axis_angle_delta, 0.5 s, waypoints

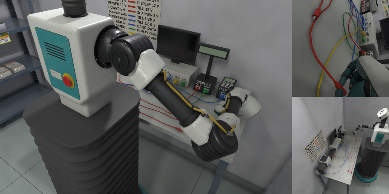R 438 -432 39, 45 -14 -88, 29 96 0, 1, tips 18 34 107, 19 56 108, 7 45 63, -10 43 56, -22 42 51. Base. Camera -403 -494 695, 69 43 -59, 55 -84 3

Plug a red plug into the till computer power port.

position: 1.8 2.0 -1.4; rotation: -0.01 0.01 1.00 22.5; gripper: 0.0; thumb: 0.1 0.9 -0.5; index: 0.2 -0.9 -0.5; middle: 0.0 -0.1 0.1; ring: 0.0 0.0 0.0; little: 0.0 0.0 0.0
base: 0.0 0.0 0.0
